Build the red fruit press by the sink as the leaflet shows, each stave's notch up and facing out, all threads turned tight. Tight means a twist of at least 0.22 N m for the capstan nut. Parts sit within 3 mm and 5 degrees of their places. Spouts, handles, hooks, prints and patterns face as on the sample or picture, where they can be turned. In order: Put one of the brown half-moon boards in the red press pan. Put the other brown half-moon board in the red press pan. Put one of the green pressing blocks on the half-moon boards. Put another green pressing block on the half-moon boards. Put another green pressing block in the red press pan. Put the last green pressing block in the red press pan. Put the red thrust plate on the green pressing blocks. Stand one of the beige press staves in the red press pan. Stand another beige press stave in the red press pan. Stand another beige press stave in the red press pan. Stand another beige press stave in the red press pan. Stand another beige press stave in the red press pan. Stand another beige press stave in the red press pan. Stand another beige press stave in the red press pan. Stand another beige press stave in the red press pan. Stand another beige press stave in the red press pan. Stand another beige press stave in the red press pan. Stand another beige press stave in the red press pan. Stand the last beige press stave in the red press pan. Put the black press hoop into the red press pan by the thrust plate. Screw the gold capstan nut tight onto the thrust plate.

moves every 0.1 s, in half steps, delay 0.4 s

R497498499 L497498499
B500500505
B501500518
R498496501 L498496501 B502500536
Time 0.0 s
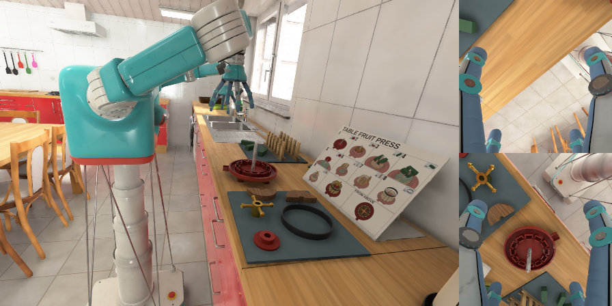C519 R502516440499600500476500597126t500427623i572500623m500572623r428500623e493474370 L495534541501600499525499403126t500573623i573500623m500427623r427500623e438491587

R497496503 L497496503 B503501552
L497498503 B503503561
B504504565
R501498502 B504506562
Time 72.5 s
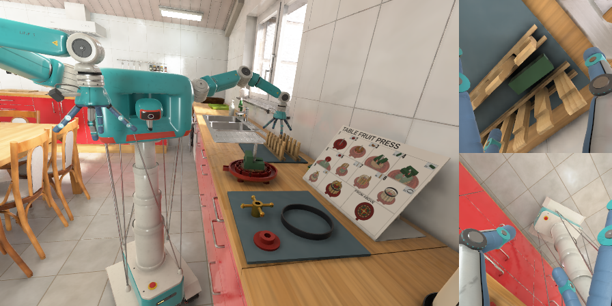C519 R408539400501600500466500594062t500462623i595500610m500538623r405500610e337480387 L583568600496600500483500598126t500572623i595500609m500428623r405500609e517489594

L500542500t500497501m500506501
L500528500t500493502i497500503m500513502r503500502
L499512503t500501499i499500500m500498499r500500499
Li500500499r499500499
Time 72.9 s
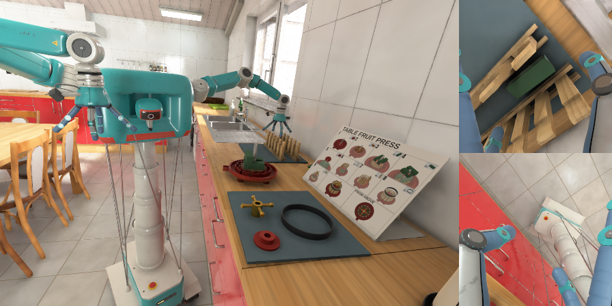C519 R408539400501600500466500594062t500462623i595500610m500538623r405500610e337480387 L583573600496600500482500598120t500567624i596500608m500433624r404500608e519491593

Lt500505498i502500498
hold
L500506500t500493500m500504500
L500522500500498500500t500492500m500505500
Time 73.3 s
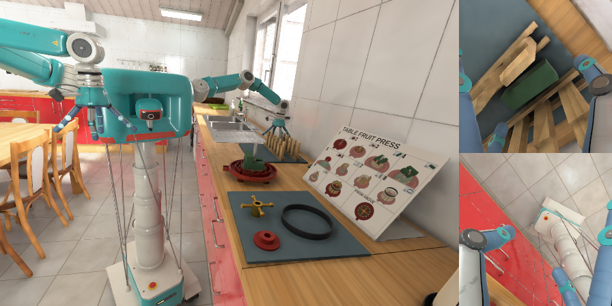C519 R408539400501600500466500594062t500462623i595500610m500538623r405500610e337480388 L583580600496600500482500598107t500562625i595500610m500441625r406500610e520494591

L498536501500496500500t500494500m500505500
L498540501m500505500
L499534498m500505500
L500524500t500499500m500505500
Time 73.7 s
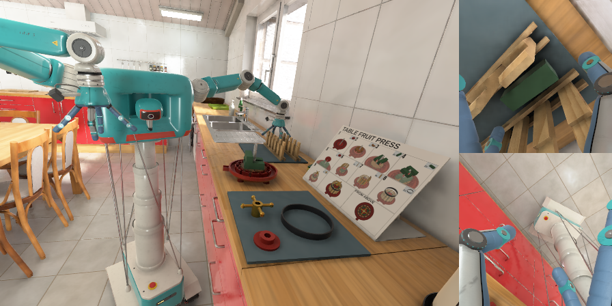C519 R408539400501600500466500594062t500462623i595500610m500538623r405500610e337480388 L583581600496600500482500598118t500565623i597500608m500434623r404500608e521494591

L499514503t500498500m500499500
Lt500497500m500498500
Lt500497500
Lt500497500
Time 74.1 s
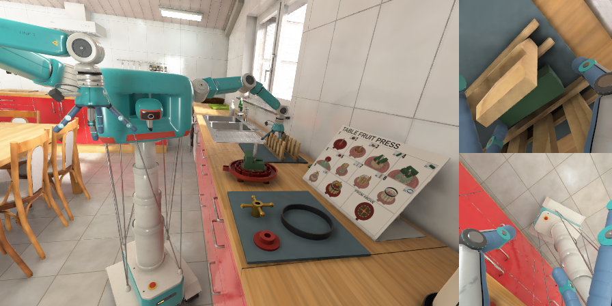C519 R408539400501600500466500594062t500462623i595500610m500538623r405500610e337480388 L583589599496600499481500598105t500559623i597500608m500441623r404500609e523499590

Lt500497500
Lt500497500
hold
hold
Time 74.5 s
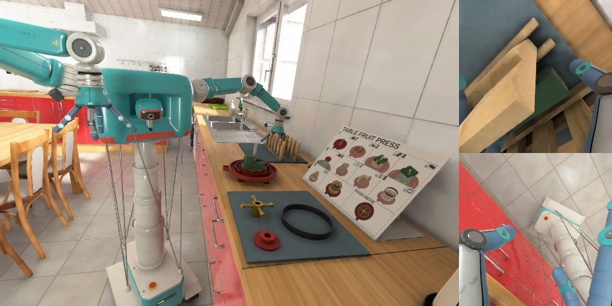C519 R408539400501600500466500594062t500462623i595500610m500538623r405500610e337480388 L583591600496600499481500598102t500556623i597500608m500440623r404500609e523500589

Lt500501500i499500501m500504500
Lt500495500i497500503m500513501r503500502
Lt500498500i500500501m500505500r500500499
Lm500504500r499500499
Lm500503499
Lt500499500m500504500
Lt500498500m500504500
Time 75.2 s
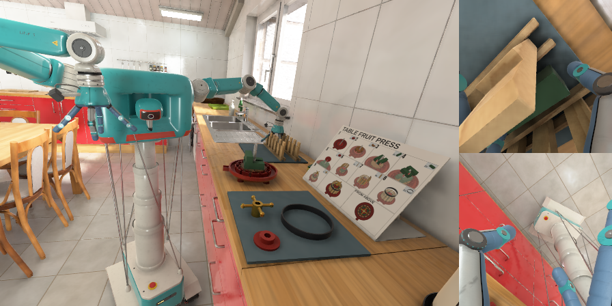C519 R408539400501600500466500594062t500462623i595500610m500538623r405500610e337480387 L583591600496600499481500598095t500553623i596500609m500444623r404500609e523500589

Lt500497500m500505500
Lt500501500m500502500
Lt500493500i500500499m500512499r503500503
Lt500485499i497500502m500522497r505500504
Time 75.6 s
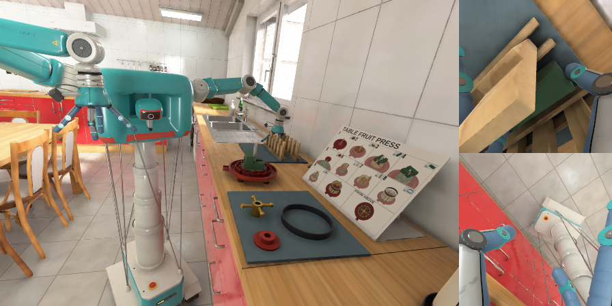C519 R408539400501600500466500594062t500462623i595500610m500538623r405500610e337480387 L583591600496600499481500598088t500551623i595500610m500449623r403500608e523500589

Lt500480497i495500504m500527495r505500504
Li495500504r505500504
L500486500t500479496i496500503m500528494r505500504
L499464498t500480497r505500504
L497438499i498500501m500529494r506500504
L498416501r506500504
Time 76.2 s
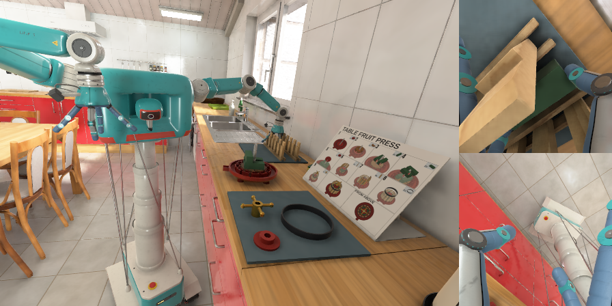C519 R408539400501600500466500594062t500462623i595500610m500538623r405500610e337480387 L583591600496600500481500598083t500549623i590500614m500453623r407500612e523500589

L498406501r506500504
L500406500r506500503
L497410491500506500500
L488422473500522500500
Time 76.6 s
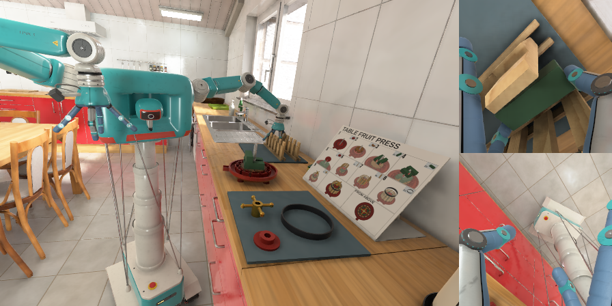C519 R408539400501600500466500594062t500462623i595500610m500538623r405500610e337480387 L583584599496600500481500598082t500548623i585500618m500453623r413500616e521496591

L477442443500542500500r504500502e469472520
L466472408500562500500
L459494383501578502500
L454502374501590502500
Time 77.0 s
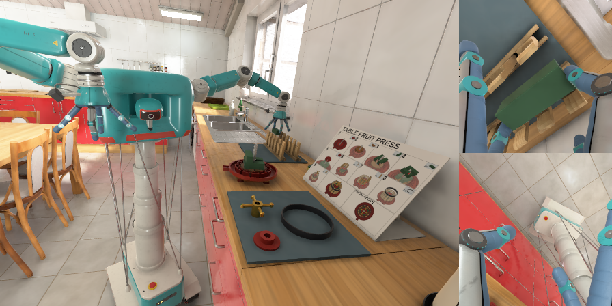C519 R408539400501600500466500594062t500462623i595500610m500538623r405500610e337480387 L583565599497600500482500598082t500548623i581500620m500453623r420500620e516487594

L454502374499596503500
L454502374499600503500
L454504376499600503500
L456502380498600501500
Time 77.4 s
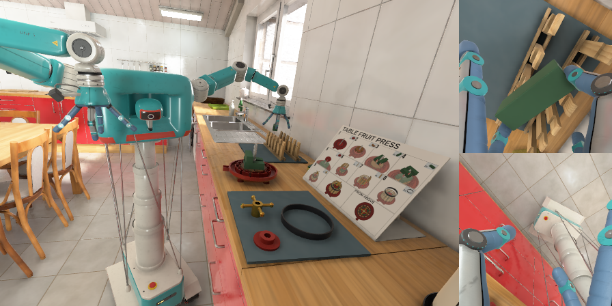C519 R408539400501600500466500594062t500462623i595500610m500538623r405500610e337480388 L576558581497600502525499597082t500548623i581500620m500453623r423500621e510482597

L456502382498600501500
L456502382499600503500
L456502382501600502500
L456502380499600503500
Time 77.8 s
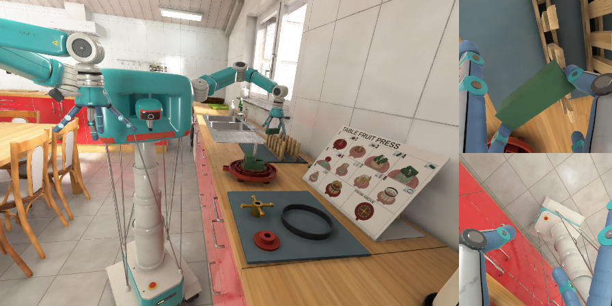C519 R408539400501600500466500594062t500462623i595500610m500538623r405500610e337480388 L566559554499600504584499555082t500548623i581500620m500453623r424500622e513483595

L455502378499600503500e550534433
L454502376498600501500e547528421
L452500375498598501500
L451502373500592500500
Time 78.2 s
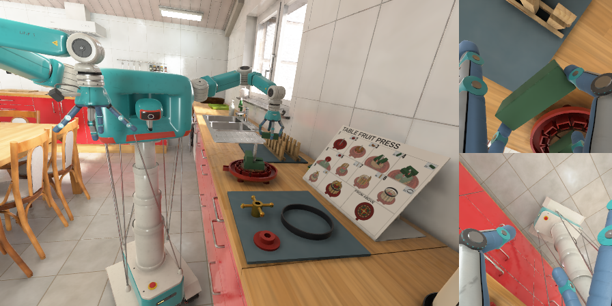C519 R408539400501600500466500594062t500462623i595500610m500538623r405500610e337480388 L556559529501600504599499483082t500548623i581500620m500453623r424500622e521489588

L455508384500582500500
L465522406500564500500
L476534436498546501500
L487540471498524501500
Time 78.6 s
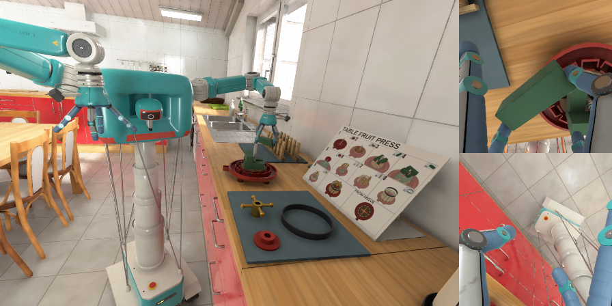C519 R408539400501600500466500594062t500462623i595500610m500538623r405500610e337480388 L546560502503600502561500421082t500548623i581500620m500453623r424500622e531495571

L495534491498510501500
L498516501
hold
hold
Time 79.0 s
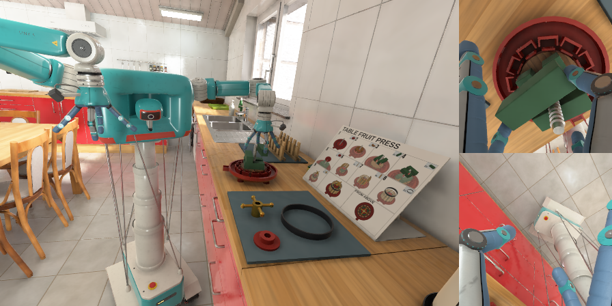C519 R408539400501600500466500594062t500462623i595500610m500538623r405500610e337480388 L539565481504600501516500401082t500548623i581500620m500453623r424500622e536503553

L497498503500500500500
L495502504498504501500
L493504505498506501500
L493506505498504501500
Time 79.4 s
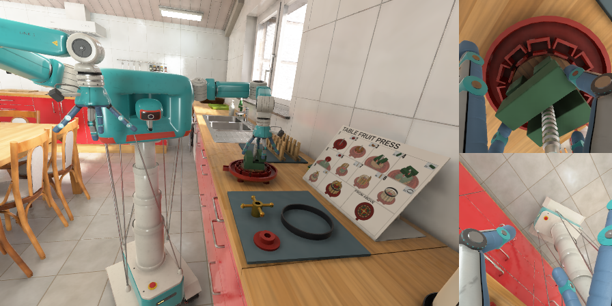C519 R408539400501600500466500594062t500462623i595500610m500538623r405500610e337480388 L538570480503600500511499401082t500548623i581500620m500453623r424500622e537505552

L496508501
L498508501
hold
hold
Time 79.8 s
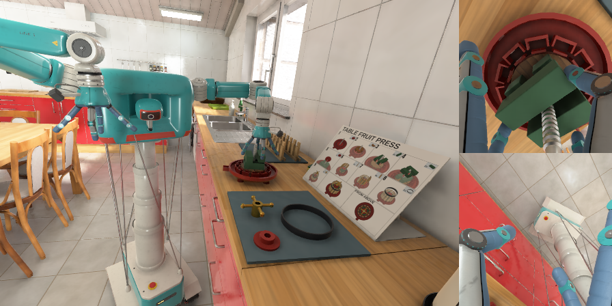C519 R408539400501600500466500594062t500462623i595500610m500538623r405500610e337480388 L537571480503600499509499400082t500548623i581500620m500453623r424500622e537506553

L501498502t500481497m500527495r501500500
Lt500491499i502500499m500513499
Lt500501500i501500500m500500501r499500500
Lt500502500m500498500r499500500
Lt500502500m500497500
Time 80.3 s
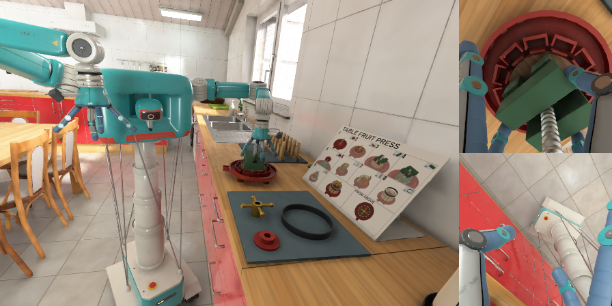C519 R408539400501600500466500594062t500462623i595500610m500538623r405500610e337480388 L537572480503600498508498400082t500548623i581500620m500453623r424500622e537506553

L498494501t500503500m500497499
L498488501t500507500i505500497m500492500r494500497
L494470500i509500494r488500493
L482452498501500502500t500504500i510500492r486500491
L452436492i508500494r487500491
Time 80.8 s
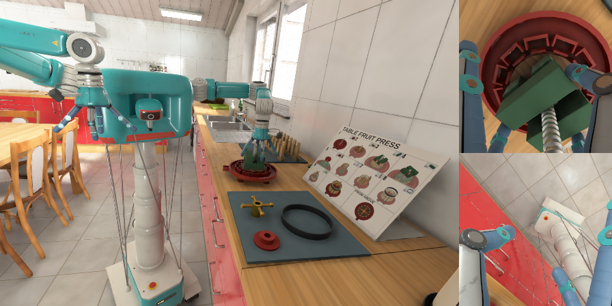C519 R408539400501600500466500594062t500462623i595500610m500538623r405500610e337480388 L537572480503600498508498400087t500551623i581500620m500450623r424500622e537506553

L425426487501500502500i506500495r490500493
L409422485i506500495
L405422484501500502500i505500495r497500497
L409424485i503500497e495464457
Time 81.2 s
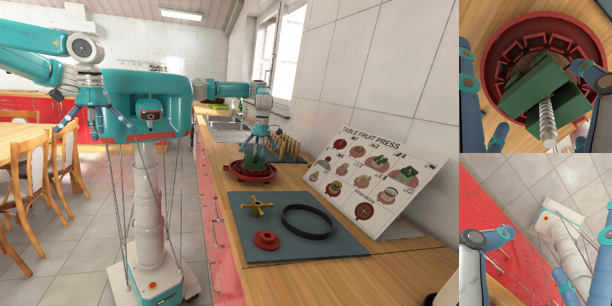C519 R408539400501600500466500594062t500462623i595500610m500538623r405500610e337480388 L536567480502600499508498400101t500557623i588500615m500443623r414500617e537504553

L413430485503500503500i503500497r498500498
L432444489i502500498
L455462493i502500498
L480480497
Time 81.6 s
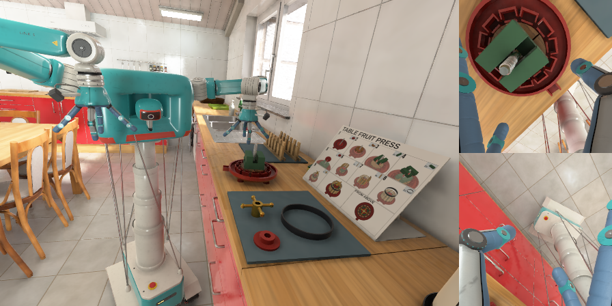C519 R408539400501600500466500594062t500462623i595500610m500538623r405500610e337480388 L518551477502600499508499400102t500557623i593500611m500443623r405500610e536499548

L494494500i502500498r497500497
Li502500498r497500497
Lr498500498
Li503500497
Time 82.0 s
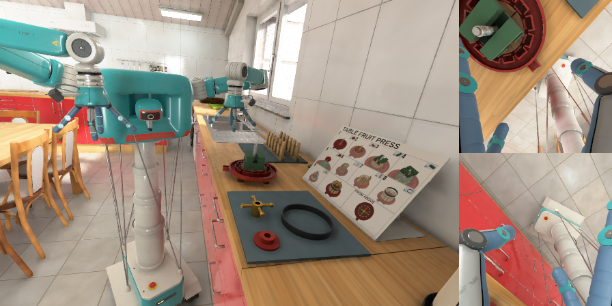C519 R408539400501600500466500594062t500462623i595500610m500538623r405500610e337480388 L503540475501600501508501400102t500557623i592500612m500443623r406500611e535493539

hold
B500500504
Lr498500498 B500500516
B499500535
L500496504 B499501551
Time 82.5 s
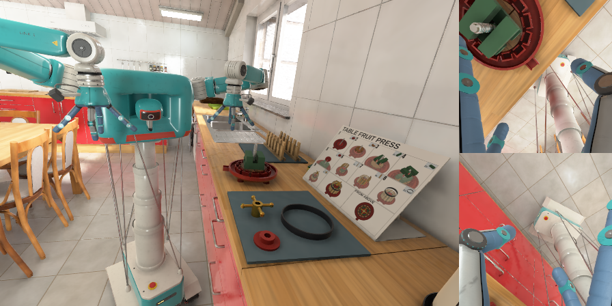C519 R408539400501600500466500594062t500462623i595500610m500538623r405500610e337480388 L503539475500600501508501400102t500557623i590500614m500443623r406500611e535492539

R501496504 Lr498500498 B499502560
L501498502 B499504565
Lr498500498 B499505566
Lr498500498 B499507559
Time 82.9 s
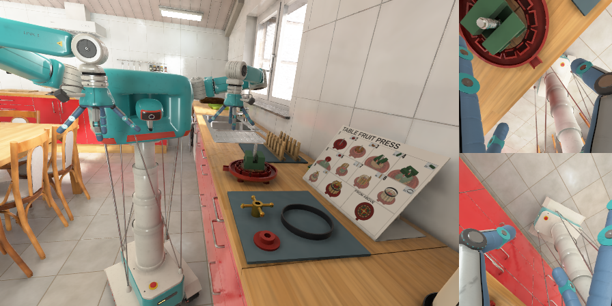C519 R413539400501600500462500592062t500462623i595500610m500538623r405500610e342480385 L504539479500600501513501401102t500557623i590500614m500443623r407500612e533493545

Lr498500498 B500510544
B500512528
L501498497 B500513512
R495498498 L499498496 B501514513
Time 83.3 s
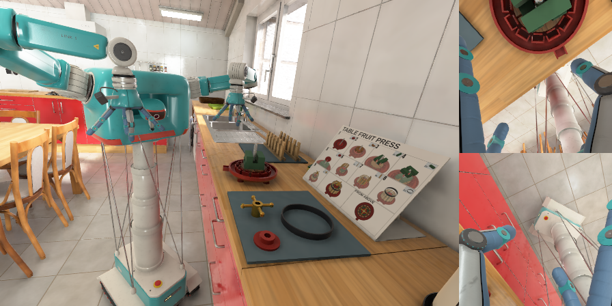C519 R431539404501600500446500584062t500462623i595500610m500538623r405500610e364480376 L506539498500600501531501405102t500557623i590500614m500443623r408500613e523492568

R492496503 L494496502 B504514524
B506515535
R507500502 L505500502 B507516542
B508517551
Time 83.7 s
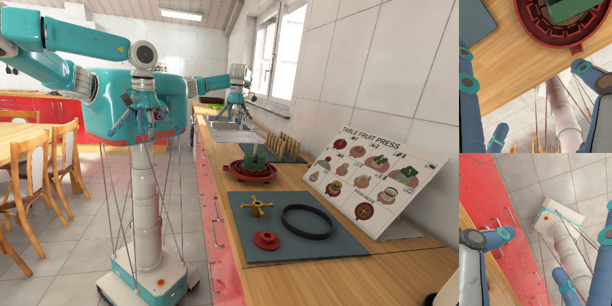C519 R440539406500600501438500579062t500462623i595500610m500538623r405500610e376480372 L506539507500600501539501408102t500557623i590500614m500443623r410500614e516492578

L498496501 B510518556
B511521554
R503498503 B510523552
B509524548
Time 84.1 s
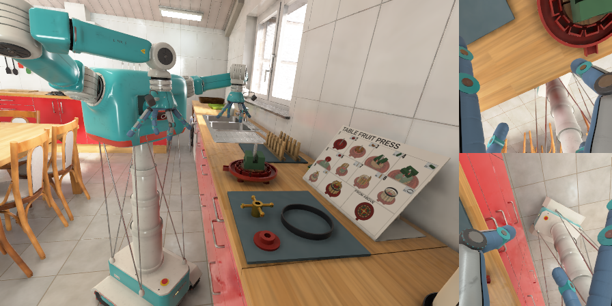C519 R454539411500600501429500571062t500462623i595500610m500538623r405500610e394480369 L507539519500600501550501413102t500557623i590500614m500443623r410500614e508492591

B508527539
R497496499 B507529527
B505531516
B502532502
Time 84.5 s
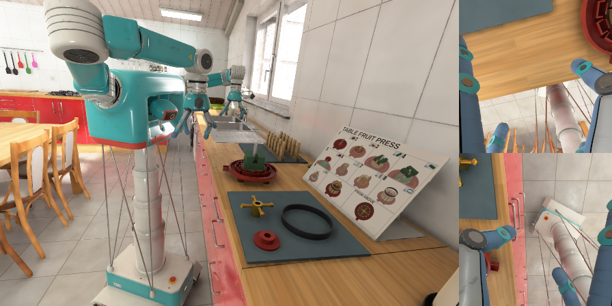C519 R478539422500600501415500553062t500462623i595500610m500538623r405500610e429480368 L506539539500600501568501427102t500557623i590500614m500443623r410500614e491492609

hold
L495496498
R493496498
R498498501 L498498501
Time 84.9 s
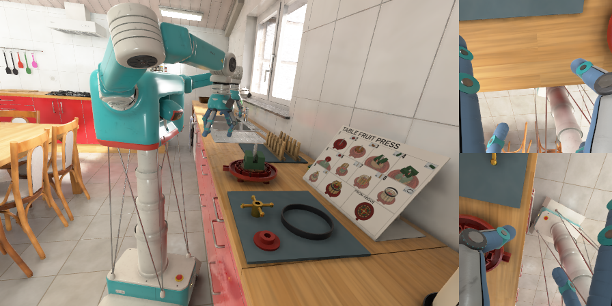C519 R494539431500600501408500540062t500462623i595500610m500538623r405500610e453480371 L504539551500600500578501437102t500557623i590500614m500443623r410500614e479492619

hold
hold
hold
hold
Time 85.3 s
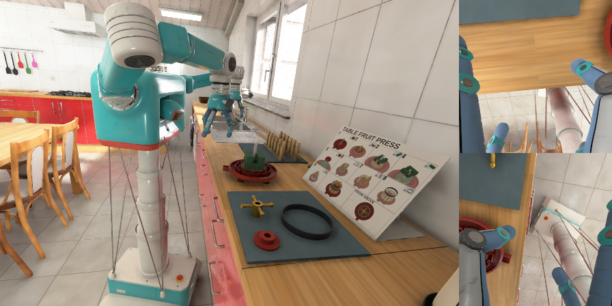C519 R492539429500600501409500542062t500462623i595500610m500538623r405500610e451480370 L506539549500600501577501436102t500557623i590500614m500443623r410500614e482492617

hold
hold
R507504489500504500500t500501500m500498500 B500500500
R516514475500510500500t500505499i499500500m500493499r500500499
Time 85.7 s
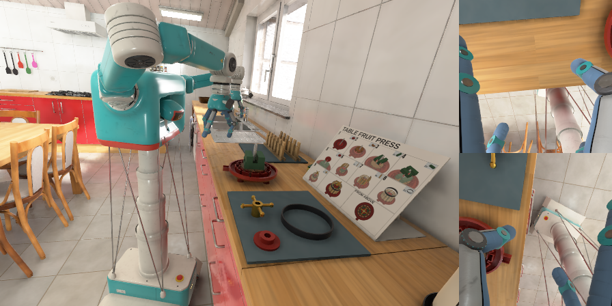C519 R492539429500600501409500542062t500462623i595500610m500538623r405500610e451480370 L506539549500600501577501436102t500557623i590500614m500443623r410500614e482492617

R531534452500520500500t500502500i501500499m500497500r498500499
R542550435500528500500t500499500i503500498m500501500r497500497 L494498502
R548558427500534500500t500498501i503500497r497500497
R553564419500540500500 L496496501
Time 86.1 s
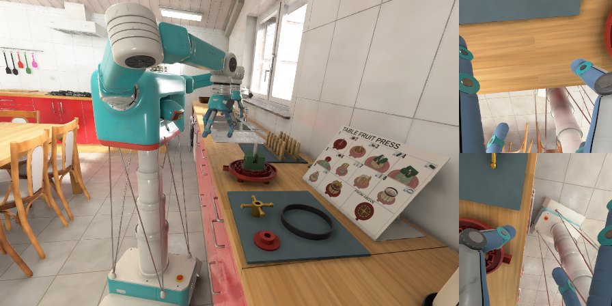C519 R493539428500600501410500544062t500463623i595500610m500538623r405500610e451481369 L506539549500600501576500435102t500557623i590500614m500443623r410500614e484492617

R558570415499544498500 L504498499
R558570415499546498500e507530495
R554566414500546500500e513528501
R552564415500546500500 L496496500
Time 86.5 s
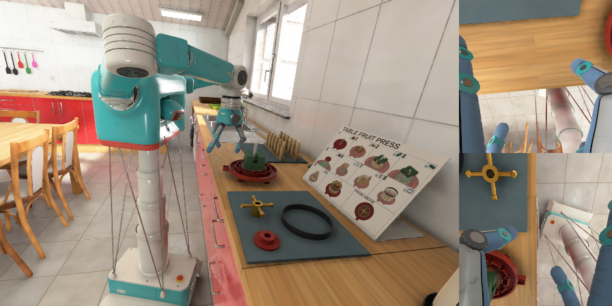C519 R502549416500600501420499559058t500464623i595500610m500536623r404500609e450486366 L505539549500600501577500436102t500557623i590500614m500443623r410500614e483492617

R554568416500544500500
R556566420499542498500
R554564420497538499500
R549558426497534499500 L498498501
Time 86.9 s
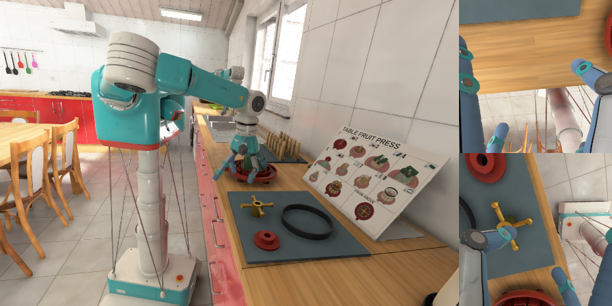C519 R514565398500600501444499583060t500463623i596500609m500537623r404500608e451493365 L506539549500600501577501436102t500557623i590500614m500443623r410500614e482492617

R537544444499524498500
R524528461499514498500
R512512481500506500500
hold
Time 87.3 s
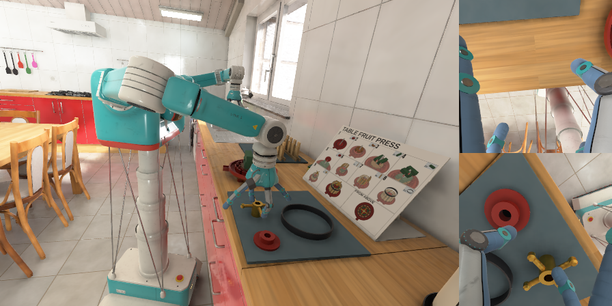C519 R526580380499600500472500596060t500463623i596500608m500537623r404500608e458503368 L506539549500600501577501436102t500557623i590500614m500443623r410500614e482493617

hold
R496496500
hold
hold
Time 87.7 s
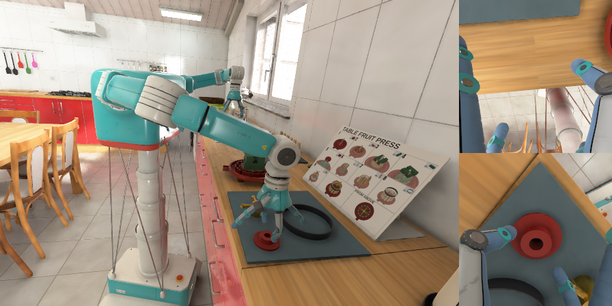C519 R532587371500600500484500599060t500463623i596500608m500537623r404500608e463511373 L506539549500600501577501436102t500557623i590500614m500443623r410500614e482493617

R498508501499502498500t500505500m500496501
R496518501t500506500
R496524501m500495500
R498522501t500506500m500494500
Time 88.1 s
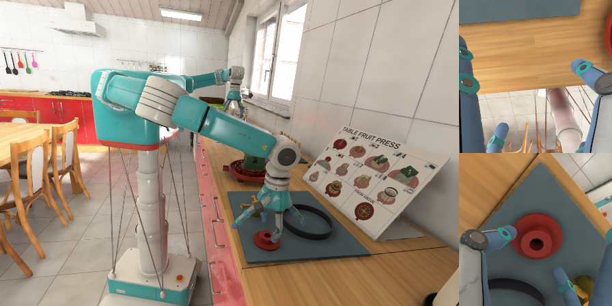C519 R532587371500600500484500599060t500463623i596500608m500537623r404500608e463511372 L506539549500600501577501436102t500557623i590500614m500443623r410500614e482493617

R498516501t500506500m500494500
R498508501t500506500m500495500
R498502501t500506500m500494500
Rt500506500m500494500
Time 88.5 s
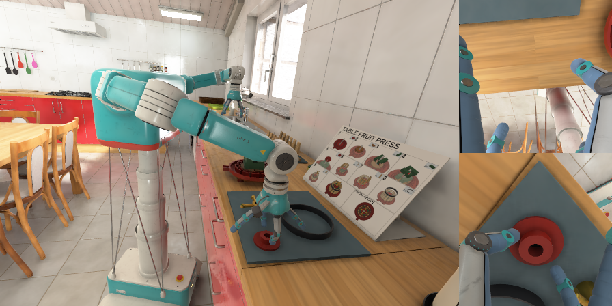C519 R531591371500600500485500599051t500469623i596500608m500533624r404500608e463512372 L506539549500600501577501436102t500557623i590500614m500443623r410500614e482493617

Rt500501500m500494500
Rt500502499m500499499
Rt500511495i498500502m500486494r502500502
Rt500521490i496500503m500474486r504500504
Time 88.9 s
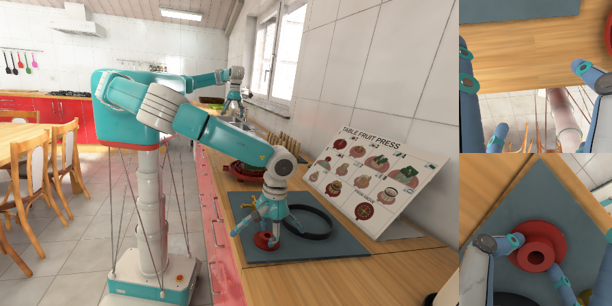C519 R531594371500600500485500599039t500475624i596500608m500527623r404500608e463514373 L506539549500600501577501436102t500557623i590500614m500443623r410500614e482493617

Rt500526485i495500504m500466479r505500504
Rt500524486i495500504r505500504
Ri495500504r505500504
Ri495500504m500466479r505500504
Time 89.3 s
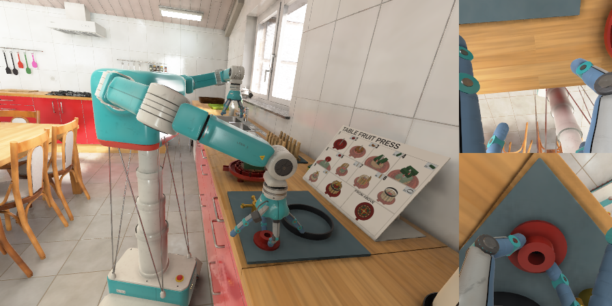C519 R531594371500600500485500599034t500477623i596500609m500525623r404500608e463514373 L506539549500600501577501436102t500557623i590500614m500443623r410500614e482493617

Ri494500504r506500504
Ri494500504r506500504
R498492501t500523487i494500504r506500504
R498472501i494500503r506500503e499478498
